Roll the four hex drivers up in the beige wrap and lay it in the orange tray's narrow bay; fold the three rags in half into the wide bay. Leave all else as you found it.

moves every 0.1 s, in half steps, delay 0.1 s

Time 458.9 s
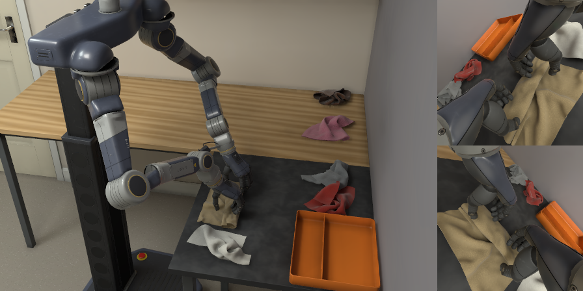C532 R503771579487599502597513520040t515519624i521574625m504574625r487575622l472577609e437699511 L510771606487599503420487559040t515480624i521425625m504426625r488425622l472423609e485696695

R490502501 L486500503
R486500503 L482500503
R484500503 L480500504i501501500
R484500503 L477502506
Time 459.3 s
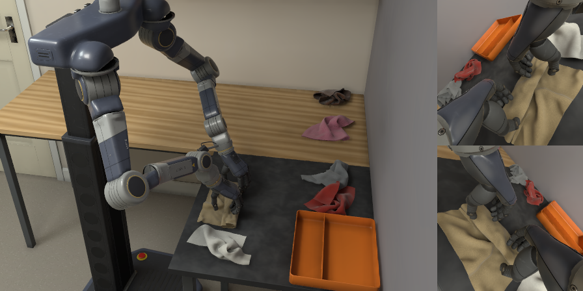C532 R502771579487599502597512520041t515519624i521574625m504575626r487575622l472577609e436699511 L509771606487599503420488559040t515480624i521425625m504426625r488425622l472423609e483696696

R486500503 L477502506
R486500505 L480504504
R484500505i499500500m500499499e498498496 L482504505
R484500503m500498499 L479504506
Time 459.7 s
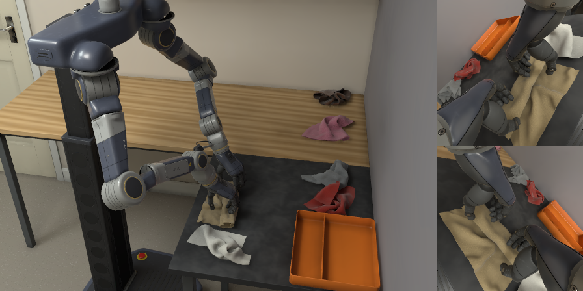C532 R498771580487599502597513520041t515519624i521574625m504576626r487575622l472577609e434700511 L504771607487599503420488559039t515480624i522427625m504426625r488425622l472423609e481697697

R486502503 L479504506i499499500
R486502503 L479504506m500498501
R484502503 L479502506
R484502503 L481502507
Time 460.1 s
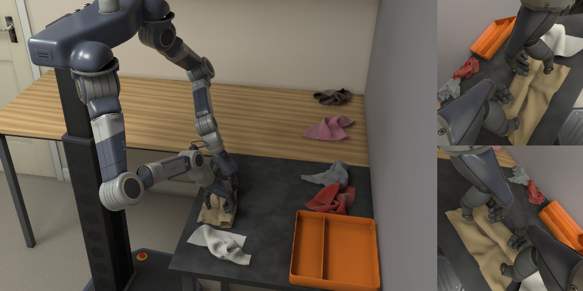C532 R495771581487599502597512520040t515519624i520574625m504574625r487575622l472577609e433700510 L500771608487599503420488559039t515480624i521426625m504427625r488426622l472423609e479697699

R486502503i501501501 L481502507m500498501
R490502503 L486502505r500499500
R494500502
Rm501502501 Lm500501499
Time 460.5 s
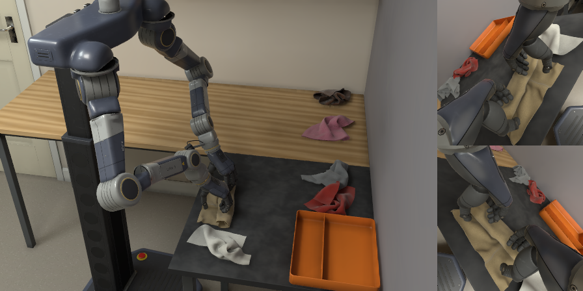C532 R493771581487599502597512520040t515519624i521574626m504573625r487575622l472577609e431700510 L497771609487599503420488559040t515480624i521425625m504425626r488425622l472423609e478697700

Ri500500499 L496500500i501501500
hold
Rm500503501 L498500500
hold
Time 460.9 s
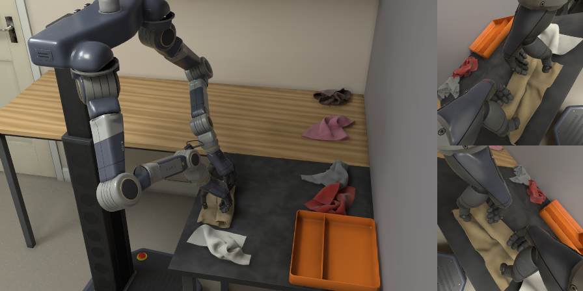C532 R493771581487599502597513520040t515519624i521574625m505573625r487575622l472577609e431700510 L496771609487599503420488559040t515480624i521426625m504426625r488425622l472423609e478697700

hold
hold
R496490498m499503501
R494478494 Li499500500
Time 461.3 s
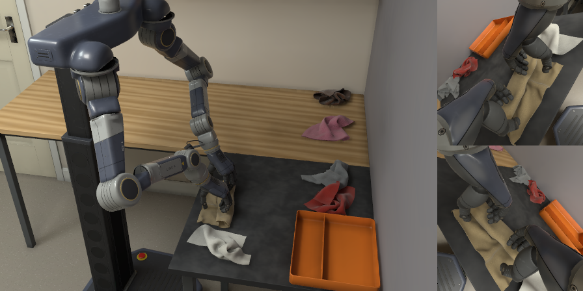C532 R493771581487599502597513520040t515519624i521574625m504574625r487575622l472577609e431700510 L496771609487599503420488559040t515480624i522426625m504426625r488425622l472423609e478697700

R496476494m499500500
R498484494m500498499 Li499501501
R511492493
R525496492
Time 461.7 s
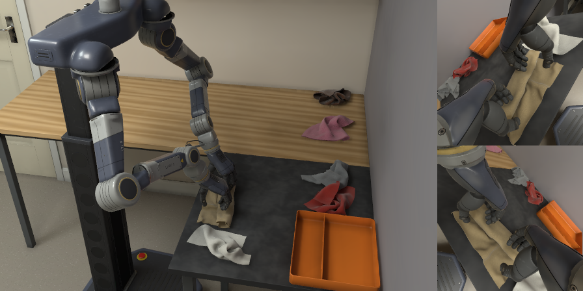C532 R492767580487599502597513520041t515519624i521574625m503575626r487575622l472577609e431698508 L496771609487599503420488559040t515480624i521426625m504426625r488425622l472423609e478697700

R533500492
R535502491
R525506494 Li501500499
R510512497
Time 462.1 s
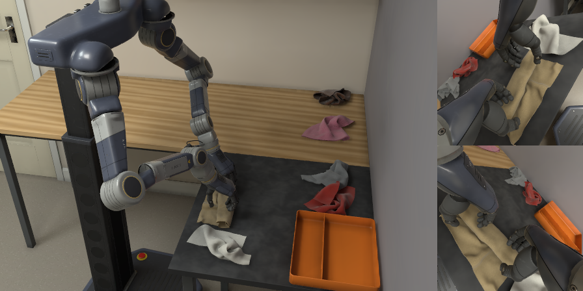C532 R499767578486599502597513520040t515519624i521574625m504575625r487575622l472577609e435698509 L496771609487599503420488559039t515480624i520426626m504426625r488425622l472423609e478697700

R502510498 Li501499499
hold
hold
hold
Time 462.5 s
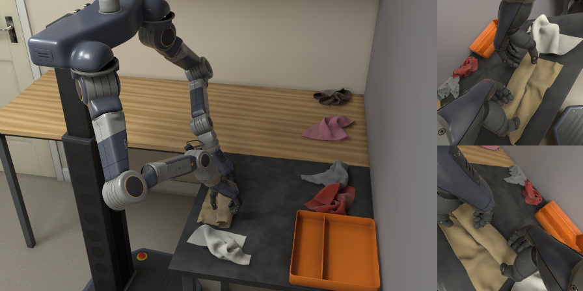C532 R501768578486599502597513520040t515519624i521574625m504575625r487575622l472577609e435698509 L496771609487599503420488559040t515480624i521426625m504426625r488425622l472423609e478697700

hold
R498504500
R498508500 Li499500501
R498510500
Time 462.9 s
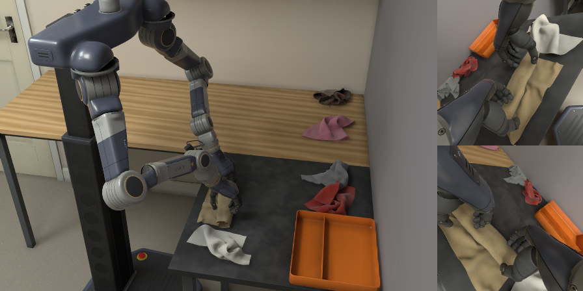C532 R501769578486599502597513520040t515519624i521574625m504575625r487575622l472577609e435698509 L496771609487599503420487559040t515480624i522425625m504426625r488425622l472423609e478697700

R498510502
Li500501500r499500500
hold
R498500500
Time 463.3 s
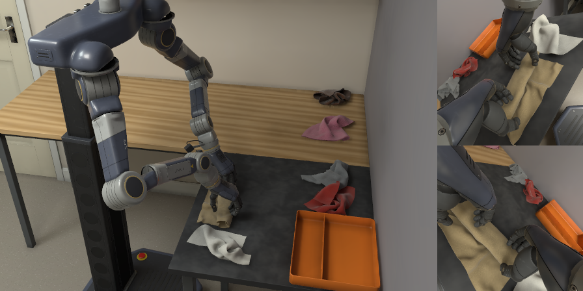C532 R501771578487599502597513520040t515519624i521574625m504574625r487575622l472577609e435699510 L496771609487599503420488559040t515480624i521425626m504426625r487425622l472423609e478697700

hold
Lr501500500
Ri500501501
hold
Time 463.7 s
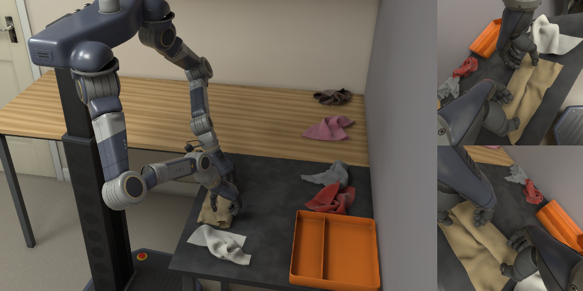C532 R501771578487599502597513520040t515519624i521574625m504574625r487575622l472577609e435699510 L496771609487599503420488559040t515480624i521426626m504426625r487425622l472423609e478697700

hold
Li500500499
Ri499500500
hold
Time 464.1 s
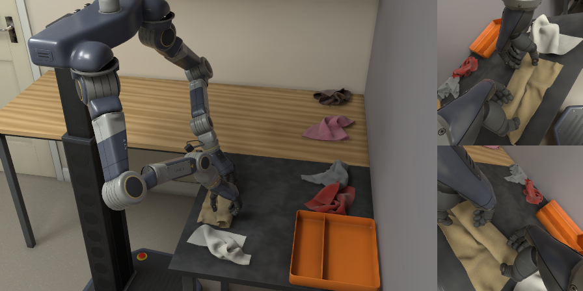C532 R501771578487599502597513520041t515519624i521575626m504574625r487575622l472577609e435699510 L496771609487599503420488559040t515480624i521426625m504426625r488425622l472423609e478697700

hold
hold
hold
Ri501500500
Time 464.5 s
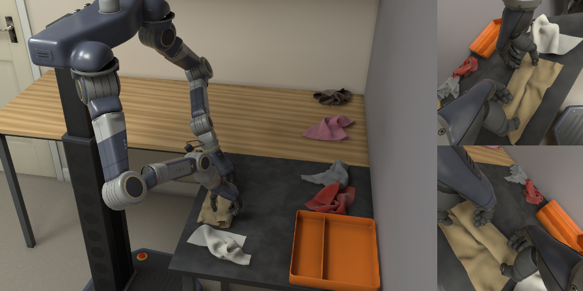C532 R501771578487599502597513520041t515519624i520575626m504574625r487575622l472577609e435699510 L496771609487599503420487559040t515480624i521426625m504426625r488425622l472423609e478697700

Li500500501r499500500
hold
hold
hold
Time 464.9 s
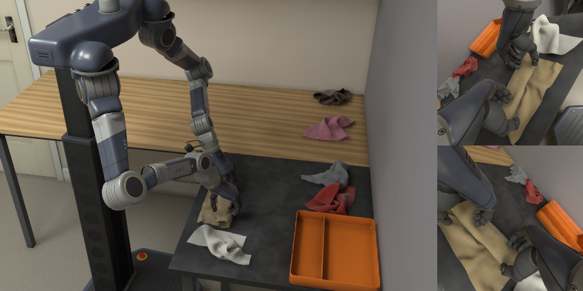C532 R501771578487599502597513520041t515519624i521574626m504574625r487575622l472577609e435699510 L496771609487599503420487559040t515480624i521425625m504426625r487425622l472423609e478697700

Ri500499499
hold
Lr501500500
hold
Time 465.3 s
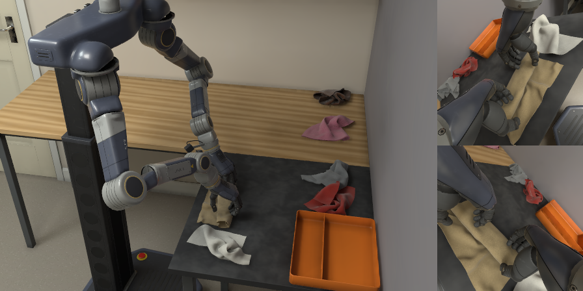C532 R501771578487599502597513520040t515519624i521574625m504574625r487575622l472577609e435699510 L496771609487599503420488559040t515480624i521425626m504426625r487425622l472423609e478697700

R496500500 Li500501499
R490500501i500501500 L496500502
R484500505i500501501 L494500502
R482500505 L492500501
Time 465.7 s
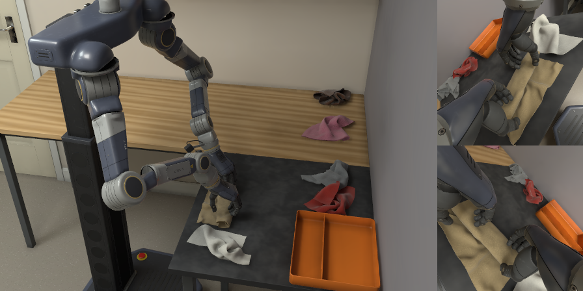C532 R500771578487599502597513520040t515519624i521574625m504574625r487575622l472577609e434699510 L496771609487599503420487559039t515480624i521426625m504426625r488425622l472423609e478697700

R482502505 L492500501i501500500
R480502504 L492500501
R480502504 L492500503i501499501
R480502504e496496496 L492500503i500499501
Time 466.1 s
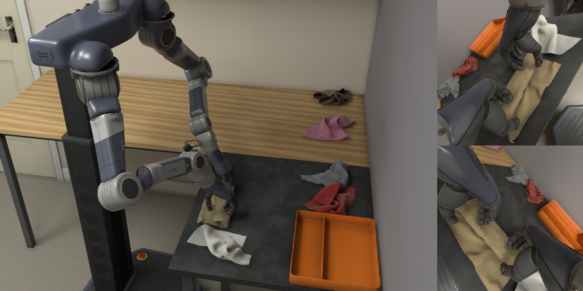C532 R496770579487599502597512520040t515519624i521574625m504574625r487575622l472577609e432699510 L495771609487599503420488559039t515480624i521426625m504426625r488425622l472423609e477697700

R480502504m501501501 L490500503
R480502504 L488502503
R478500504 L490502503
R478500504m500501501 L490502503i499499500
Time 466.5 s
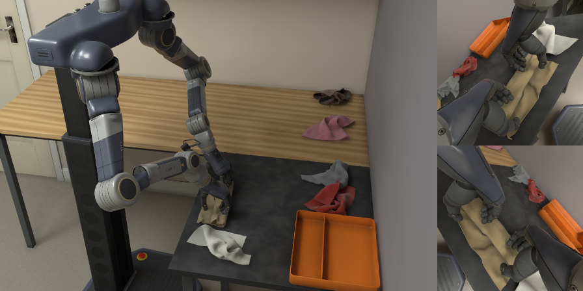C532 R493771579487599502597512520040t515519624i521574626m504574625r487575622l472577609e430699509 L493771610487599503420488559040t515480624i522426625m504426625r488425622l472423609e476697701

R478500504 L490502503
R475500506 L488502503
R475502506 L488502505
R475502506i500499500 L488502505m500500501
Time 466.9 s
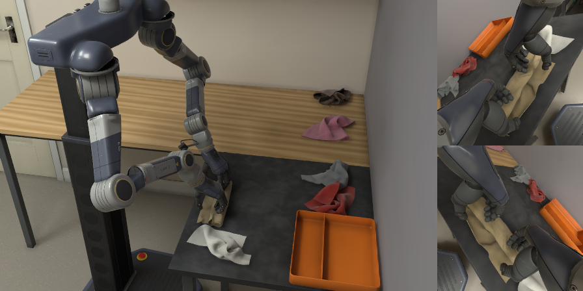C532 R488770580487599502597512520041t515519624i521575626m504575626r487575622l472577609e428699508 L491771610487599503420488559039t515480624i521426625m504426625r488425622l472423609e476697701

R480502504m499500500 L490502503
R488502501 L494500502
hold
Lm500498501
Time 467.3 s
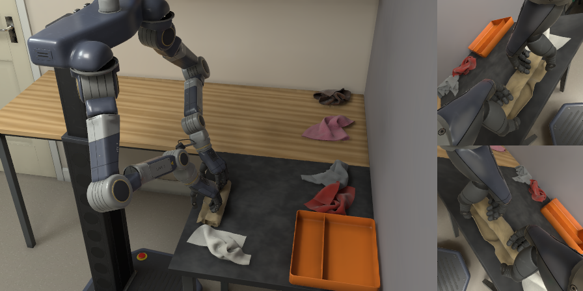C532 R484770581487599502597512520040t515519624i521574626m504573625r487575622l472577609e426699508 L489771611487599503420488559039t515480624i521426625m504427625r488425622l472423609e475697701

hold
Rm500502501
Lm499497501
hold
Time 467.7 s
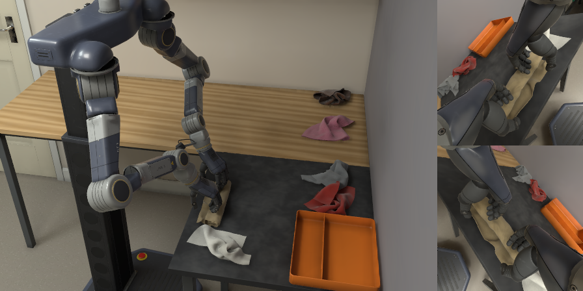C532 R484771581487599502597513520040t515519624i521574626m504573625r487575622l472577609e426699508 L489771611487599503420488559039t515480624i521426625m504427625r488425622l472423609e475697701

hold
L498502502
Rm501502501
Lm500497501
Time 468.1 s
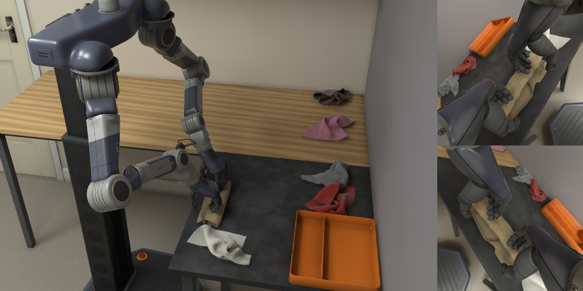C532 R484770581487599502597513520040t515519624i521574626m504574625r487575622l472577609e426699508 L489771611487599503420488559040t515480624i521425625m504426625r488425622l472423609e475697701

Rm500503501
hold
Rt500499501i500502500m500505501r500502500l500502500
R496486502t500490501i500511500m500514500r500510500l500510500 L496486502
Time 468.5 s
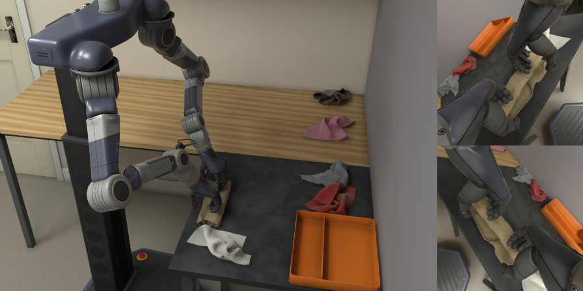C532 R484770581487599502597513520040t515519624i521574626m504574625r487575622l472577609e426699508 L489771611487599503420488559040t515480624i521425625m504426625r488425622l472423609e475697701

R494466502t500482500i500519500m500525499r500516500l500515499 L494466502
R496464502t500476500i500524500m500528498r500522500l500518496 L499462508m501500500
R500476504500504500500i500514500m500515499l500512496 L505470518500498500500m500502499
R504486506500508498500t500491499i500508499m500504500r500511499l500508496 L514478533500496498500
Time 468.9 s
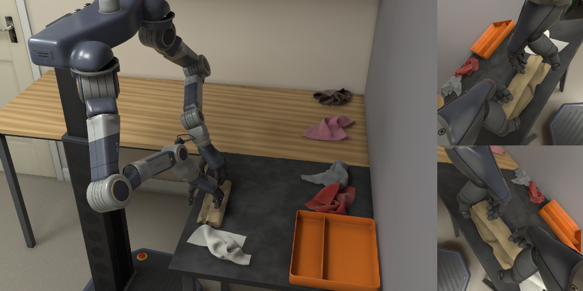C532 R483765581487599502597513520080t515501625i521594626m504598625r487592622l472593608e426698507 L489765611487599503420488559041t515480624i521425625m504423626r488425622l472423609e476695703

R506490506500510496500m500498501l500504498 L522482548498494496500
R508492507500512496500r500502500 L528484558496492494500
R509494509500514496500 L531486563498492494500
R511496511498514496500 L533486563498492496500
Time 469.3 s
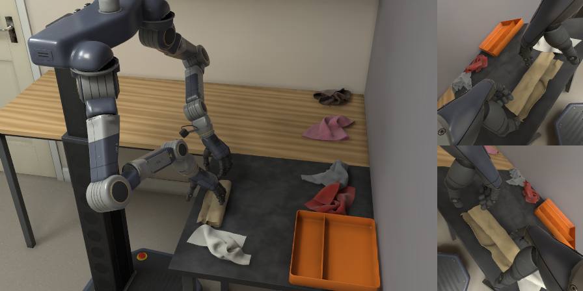C532 R485763582489599503598511514095t515492624i521602625m504602625r487602621l472601604e425701509 L493761619489599502418490556040t515480624i521425625m504425625r488425622l472423609e474688712

R511496511498516494500 L533486561498492496500
R511498513498514494500 L536486555498492494500
R511502515498514496500 L537486547498494494500
R513504519498514496500 L537486543498494494500
